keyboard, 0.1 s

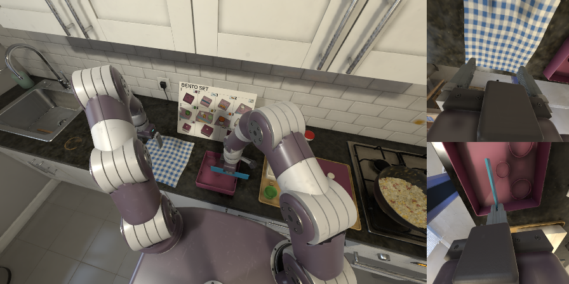R 77 722 356, 1 100 0, 26 0 97, 2. L -298 661 470, 0 100 0, 97 0 -25, 94. Base. Camera 828, 0 81 58, 100 0 0

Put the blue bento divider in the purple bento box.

R> a12 w2 x2
